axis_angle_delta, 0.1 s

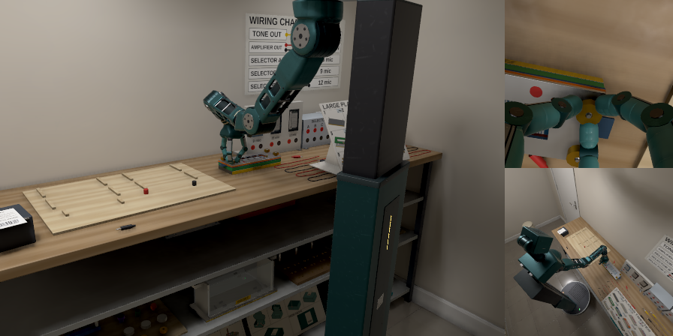R 511 -184 56, 0 0 -100, 56 83 0, 16, tips 0 -16 151, 14 8 151, -15 9 152. Base. Camera -476 1026 503, 57 -77 -29, -80 -60 2

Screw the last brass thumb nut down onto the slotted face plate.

position: 0.1 0.0 0.1; rotation: 0.93 0.14 0.34 0.1; gripper: 0.9; thumb: 0.0 -0.1 0.0; index: 0.1 0.0 0.0; middle: 0.0 0.0 0.1
